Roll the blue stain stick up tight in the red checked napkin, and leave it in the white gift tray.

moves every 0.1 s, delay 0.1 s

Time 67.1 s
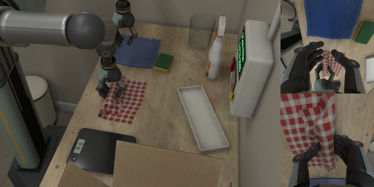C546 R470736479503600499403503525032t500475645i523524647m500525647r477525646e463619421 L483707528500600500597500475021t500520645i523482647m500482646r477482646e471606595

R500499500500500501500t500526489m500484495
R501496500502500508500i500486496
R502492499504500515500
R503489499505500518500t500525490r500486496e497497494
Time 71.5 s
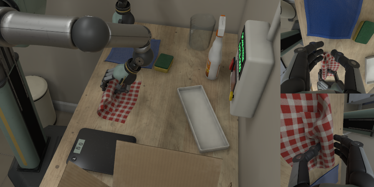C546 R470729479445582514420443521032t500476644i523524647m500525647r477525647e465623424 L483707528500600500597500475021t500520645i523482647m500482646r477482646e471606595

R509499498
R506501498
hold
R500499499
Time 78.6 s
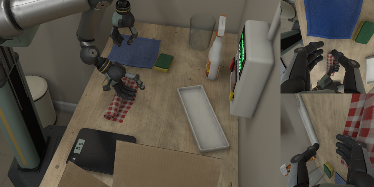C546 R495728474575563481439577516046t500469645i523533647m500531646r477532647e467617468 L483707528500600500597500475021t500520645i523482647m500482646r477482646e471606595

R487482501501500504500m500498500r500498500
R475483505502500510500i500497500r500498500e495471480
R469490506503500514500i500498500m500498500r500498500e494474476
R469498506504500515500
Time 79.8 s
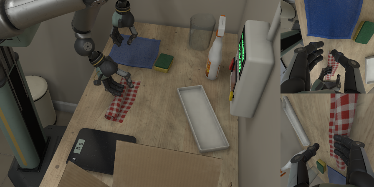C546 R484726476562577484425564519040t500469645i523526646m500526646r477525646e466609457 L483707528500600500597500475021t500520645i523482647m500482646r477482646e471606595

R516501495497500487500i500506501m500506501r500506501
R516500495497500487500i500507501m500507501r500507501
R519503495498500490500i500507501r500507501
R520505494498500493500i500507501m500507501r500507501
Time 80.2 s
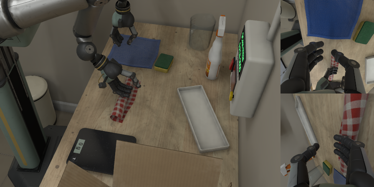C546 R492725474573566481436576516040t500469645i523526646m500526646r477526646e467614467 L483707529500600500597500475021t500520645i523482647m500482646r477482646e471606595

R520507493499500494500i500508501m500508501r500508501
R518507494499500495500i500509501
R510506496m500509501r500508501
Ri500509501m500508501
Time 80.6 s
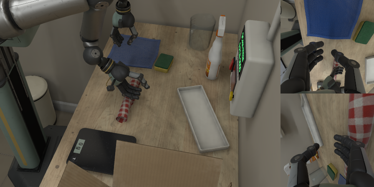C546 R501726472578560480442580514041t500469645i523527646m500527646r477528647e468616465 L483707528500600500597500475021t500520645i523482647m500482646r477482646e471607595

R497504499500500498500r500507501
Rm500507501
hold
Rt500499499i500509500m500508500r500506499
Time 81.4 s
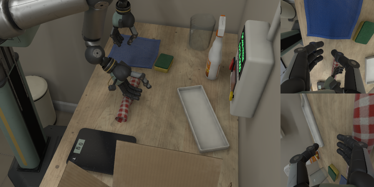C546 R501724472576561480441579516054t500466645i523537647m500537647r477537647e467613463 L483707528500600500597500475021t500520645i523482647m500482646r477482646e471607595

R492493501504500515500m500507499r500504500e495485442
R492496501504500516500t500497500i500496500m500495500r500495500e495496440
R492498501505500517500i500490501m500491501r500492501e493502445
R492499502505500517500e492506451
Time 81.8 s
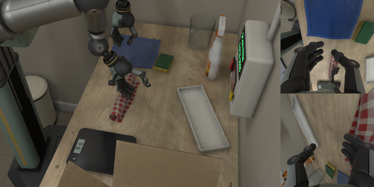C546 R498722472561577483425563519073t500459645i523552645m500549646r477547646e465607442 L483707528500600500597500475021t500520645i523482647m500482646r477482646e471606595

R493498502505499517500i500493501m500495500e492511460
R493498502504500516500i500497500e493507470
R492499502504500516500e494503480
R492500502505500517500e495503486
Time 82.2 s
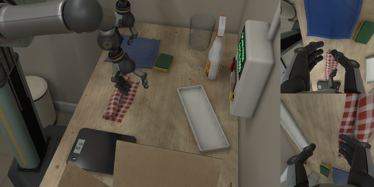C546 R494722473540591489412541523066t500458645i523542647m500541647r477541647e461609424 L483707528500600500597500475021t500520645i523482647m500482646r477482646e471606595

R492499502505500517500
R492499502504500517500
R492500501504500517500
R493500502504500515500
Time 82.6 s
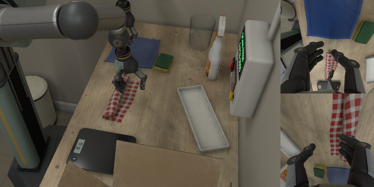C546 R491722474515599496404515525066t500458645i523541646m500541646r477541647e460610419 L483707528500600500597500475021t500520645i523482647m500482646r477482646e471606595

R495499502503500509500
hold
hold
R494499501500501500500
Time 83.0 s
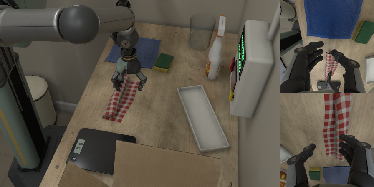C546 R489722475500600500403500525066t500458645i523541646m500541646r477541647e460612418 L483707528500600500597500475021t500520645i523482647m500482646r477482646e471606595

R490499502500503500500
R484500503500505500500
R481500504500506500500
R487499503
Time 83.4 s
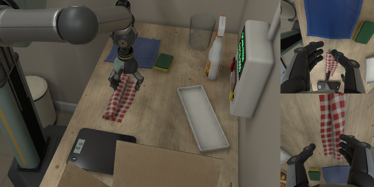C546 R485722476500600500404500529066t500458645i523541646m500541646r477541647e459612417 L483707528500600500597500475021t500520645i523482647m500482646r477482646e471606595

hold
hold
hold
hold
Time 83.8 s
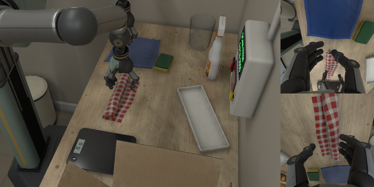C546 R482722477500600500405500532066t500458645i523541646m500541646r477541647e459612416 L483707528500600500597500475021t500520645i523482647m500482646r477482646e471606595

R497499501497499493500t500501500i500498500m500498500r500498500 L501501496499500500500t500502500i500498500m500498500r500498500
R495499501495499487500t500505500i500495500m500495500r500495500e502491509 L504503493498500500500t500505500i500495500m500495500r500494500
R495498501495499484500t500508500i500491500m500491500r500492500 L505504492498500500500t500508500i500491500m500492500r500491500
R495498502496498484500t500511500i500489500m500489500r500489500 L505504491498500500500t500511500i500489500m500489500r500489500
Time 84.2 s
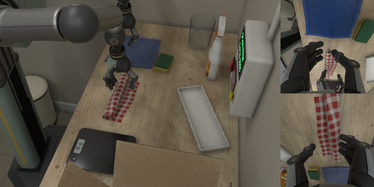C546 R481722477509600497405510531064t500458645i523540646m500539646r477540647e460610419 L484708526500600499597500475024t500521645i523480647m500480646r477480646e472607594

R495499501496498484500t500508499i500496500m500496500r500496500 L506505491497500501500t500512500i500488500m500488500r500488500
R495500501495498484500t500501500 L506505491t500513500i500488500m500488500r500488500
R495500501495498484500t500501500i500498500m500499500r500498500 L506504492498500500500t500511500i500490500m500490500r500490500
R495501501495498484500t500506499i500497500m500497500r500496499 L505504491497500500500
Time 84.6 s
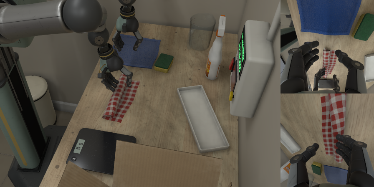C546 R480722477533594491410535527047t500467645i523532647m500532646r477532647e462609427 L487710522498600496597501475048t500533645i523468647m500468646r477467646e473610592

R495502501495499485500t500517495i500491498m500491498r500490498e510503546 L505504491497500500500
R495503502496499485500t500502500i500498500m500498500r500498500e508501556 L505504491498500500500
R496506502497499489500e505503550 L506504492498500500500
R498510501498499494500e502507536 L505504491498500500500
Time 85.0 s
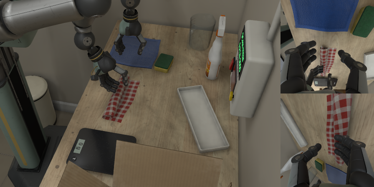C546 R479723477554583486420556521033t500476643i523527646m500527646r477526646e466609447 L490713518498600492597500475061t500540645i523462647m500461646r477461646e474612590

R499510500499500497500 L505505490498500501500
R500507499 L505505490498500501500
R507504496500500498500 L506504490498500500500
R515503494499500496500 L505504490498500500500
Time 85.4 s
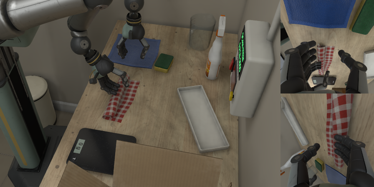C546 R479726478560579485424562520040t500470645i523527646m500527646r477527646e467612457 L492715514497599489597501475061t500540645i523461647m500461646r477461646e475615588

R518502494498500493500i500504501r500504501 L505505490498500500500
R517502494497500489500i500505501m500504501r500505501e499508530 L505505490498500500500
R516501495496500487500i500506502m500505502e496508546 L504505491
R516500495496500487500i500507502m500506502r500506501e497512538 L503506492499500500500
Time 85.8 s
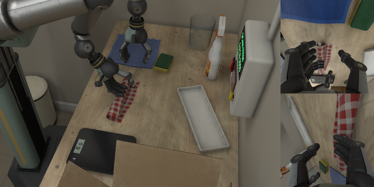C546 R486726475568572483431570518038t500470645i523525646m500525646r477525646e467613462 L495717510496599486597500475061t500540645i523461647m500461646r477461646e477617585

R519503494498500490500i500507502m500507502r500507501e500514518 L502507490499500500500
R520505493499501494500i500507501r500507501 L503506488
R522507493499501495500i500508501m500508501r500508501 L503506488
R521508493499500495500i500508500r500509501e504515494 L503507489
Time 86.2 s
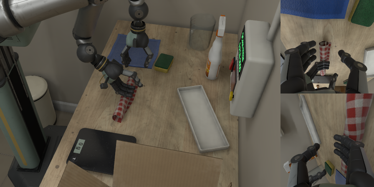C546 R494725474576561480440579515039t500470645i523526647m500526647r477526646e467615470 L496720506496599485597500475061t500540645i523461647m500461646r477461646e478619581

R518507494499500495500i500509500m500508500e506518487 L501507491
R516507494499501495500m500508500r500508501e506518487 L500506492
R509506495i500508500e504514494 L500503494
hold
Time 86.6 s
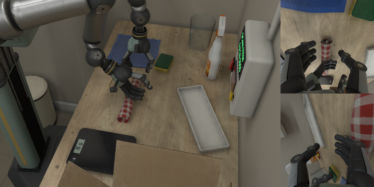C546 R504726471580557480445582514042t500470645i523529647m500529647r477529647e468618464 L497724502496599485597500475061t500540645i523461647m500461646r477461646e479622577

Rr500505500
Rr500504500
Rm500504500r500503500
hold
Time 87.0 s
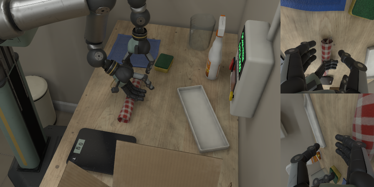C546 R505726471580557480445582514043t500470645i523530647m500531647r477531647e469618463 L498724501496599485597500475061t500540645i523461647m500461646r477461646e479622577

Ri500505500m500503500r500502499
Ri500504500 L500499499
Rr500502499
Rr500502500 L499500499
Rm500502499 L499500499
hold
R499503498t500496500i500508500m500506499r500506500 L500507498
R499498499t500492500i500512500m500512500r500511500 L500519495
R500490498t500489500i500517500m500516500r500515500 L500525494
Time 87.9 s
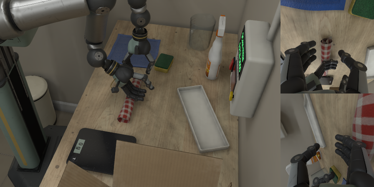C546 R504726471580557480445582514043t500469645i523531647m500530646r477530646e469618463 L498725501496599485597500475061t500540645i523461647m500461646r477461646e479623576

R500481498500500500500i500515499m500515500r500514500 L501520495
R497479499501500505500i500506500m500506500r500506500 L499514497
R491486501503500512500i500497500m500498500r500499500 L498509498
R488493502504500516500i500494500m500495500r500496500e493481445 L498505499
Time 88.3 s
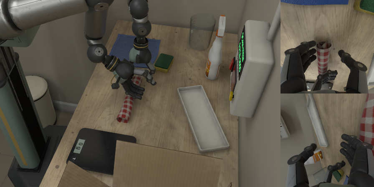C546 R505720471578559480443581515068t500460645i523547646m500545646r477545646e467611458 L498734499496599485597500475061t500540645i523461647m500461646r477461646e480629572

R489496503505500517500r500496500e493494439 L500502499
R490498502505500518500i500497500e492503443
R490499502504500518500e491503453
R489499503505500517500r500499500e491501466 Le500498499
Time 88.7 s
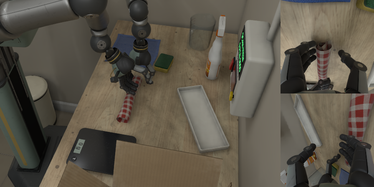C546 R500718472560578484424562520065t500459645i523541646m500541646r477541646e464606435 L498736498496599485597500475061t500540645i523461647m500461646r477461646e480630572

R489498504505500517500e491498474
R490499503504500517500
R491502502504500517500
R492503502505500518500
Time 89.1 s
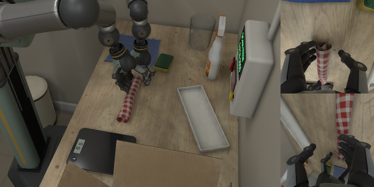C546 R495718473538592490411539523065t500459645i523540646m500541646r477541646e460605423 L498736498496599485597500475061t500540645i523461647m500461646r477461646e480629572

R492505502505500518500
R493506502504500517500
R493508502504500517500
R495506502504500513500
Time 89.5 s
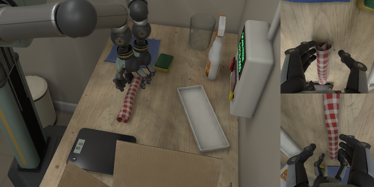C546 R491720474512599497404513525065t500459645i523540646m500541646r477541646e459608419 L499736498496599485597500475061t500540645i523461647m500461646r477461646e480629572

R497503501502500506500
R498500500
L498499501
hold
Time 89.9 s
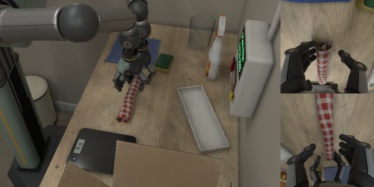C546 R490722474500600500403500525065t500459645i523540646m500541646r477541646e459611418 L499736498496599485597500475061t500540645i523461647m500461646r477461646e480629572

hold
hold
R500499501 L499499501
hold
hold
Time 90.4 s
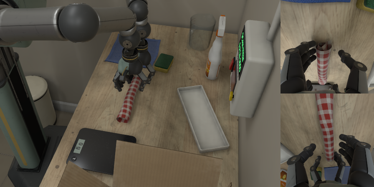C546 R490722474500600500403500525065t500459645i523540646m500541646r477541646e459611418 L498736498496599485597500475061t500540645i523461647m500461646r477461646e480629572

hold
R499507503498500494500t500503500i500496500m500496500r500496500
R499515506497500488500t500507500i500493500m500493500r500493500e506504511 L499500501
R498520507497500487500t500510500i500490500m500490500r500490500
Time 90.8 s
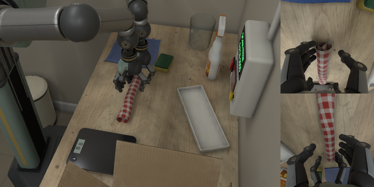C546 R490725475506600498403506525063t500459645i523539647m500539646r477539646e460611419 L498736498496599485597500475061t500540645i523461647m500461646r477461646e480629572

R498521506497500490500t500512500i500489500m500489500r500489500
R498519504498500495500t500512500i500488500m500488500r500488500
R499514501500500498500t500505500i500497500m500497500r500497500e504517500
R500510500t500508498i500496499m500496500r500496499e502518494
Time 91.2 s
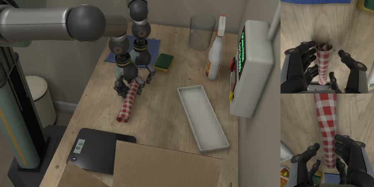C546 R490733477518598495405519524038t500471645i523527647m500527646r477527647e463615424 L498736499496599485597500475061t500540645i523461647m500461646r477461646e480629572

R499507499t500501500i500499500m500500501r500499500e502516497
R499503500t500504500i500495500m500496500r500495500
Rm500495500
Ri500499500m500498500r500499500
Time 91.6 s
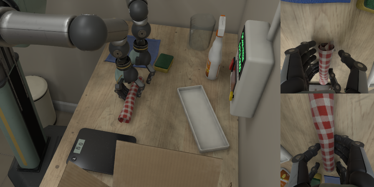C546 R491736477518598495405519525035t500473645i523525647m500525647r477525647e464621422 L498736498496599485597500475061t500540645i523461647m500461646r477461646e480629572

R499500500t500516495i500493498m500492498r500493498
Rt500528489i500487496m500486496r500487496
Rt500531486i500484495m500484495r500484495
Rt500530487r500485495
Rt500529488i500485496m500485495r500485496
hold
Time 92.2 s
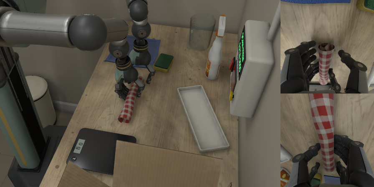C546 R491736477518598495405519525033t500474645i523525646m500525647r477525646e464621422 L498736499496599485597500475061t500540645i523461647m500461646r477461646e480629572

Rt500503500i500498500m500498500r500498500
R499499500t500514496i500493498m500492498r500493498 L499497501
R499493500500500499500t500524491i500487496m500486496r500487496 L499488504
R499485500499500498500t500529488i500484495m500484495r500485495 L500478508
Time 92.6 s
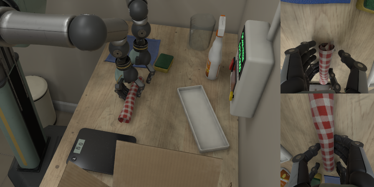C546 R491735477518598495405519525034t500474645i523525647m500525647r477525647e464621422 L498735499496599485597500475061t500540645i523461647m500461646r477461646e480629572

R501473500499499497500 L501468513
R506466499499498496500t500526489i500486496m500485495r500486496 L500461518
R521469494499497494500 L494463524502500500500
R535477488499494493500 L489470531505500499500e492476519
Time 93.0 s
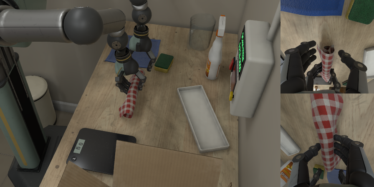C546 R494724476524597495406525522033t500474645i523525646m500525647r477525646e462614420 L499721505497599485597499475061t500540645i523461647m500461646r477461646e478621579

R545488484500492494500t500526489 L485476535506500499500e490476520
R549496482500492494500i500485496r500485496e497502493 L484480536506500499500
R549500482499492493500t500527489e500507495 L484483535506500499500
R549499484499492493500e501517491 L485485531506500499500
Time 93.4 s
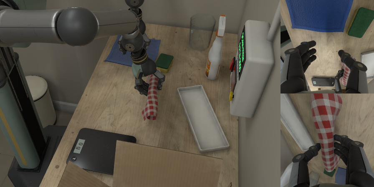C546 R514720469533594497406533512033t500475645i523525647m500525647r477525647e459612416 L493711521499600493597500475061t500540645i523461647m500461646r477461646e474611590

R548500484500492494500 L488488524505500499500
R548500482500491494500t500526489 L491491516504500500500
R549499483500491493500 L495495508
R548499483500492493500i500486496r500485496e504518501
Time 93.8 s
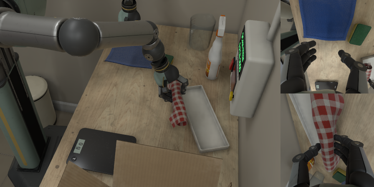C546 R537720461542591502409542499033t500475645i523524647m500525647r477525647e459618413 L489706530500600500597500475061t500540645i523461647m500461646r477461646e470605596

R548499483500492493500e506521504
R545500484500492494500
R537499488499493494500
R526498491499495495500 L498499501
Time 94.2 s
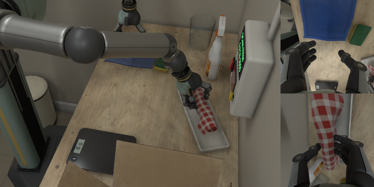C546 R558720454549587507414549489033t500475645i523524647m500525647r477525647e461625415 L489706530500600500597500475061t500540645i523461647m500461646r477461646e470605596

R513498496
hold
hold
hold
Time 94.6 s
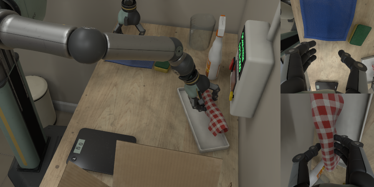C546 R563720452551585509416552485032t500475645i523524647m500525647r477525647e463627417 L489706530500600500597500475061t500540645i523461647m500461646r477461646e470605596

R499499500
hold
hold
hold
hold
